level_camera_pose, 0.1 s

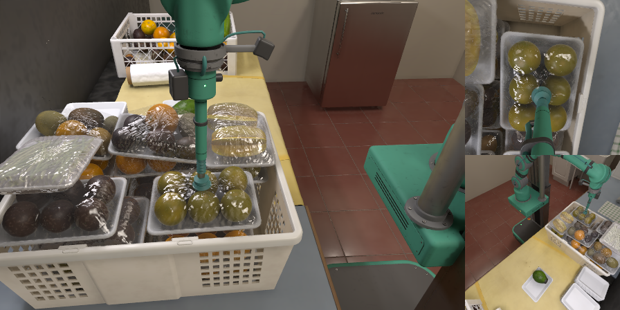R -51 394 430, -4 99 -10, 34 -9 -94, 0. Camera 623, 0 61 79, 100 0 0
R487598358496599490534491406000

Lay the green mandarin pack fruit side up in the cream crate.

R487605357496599489534491406000
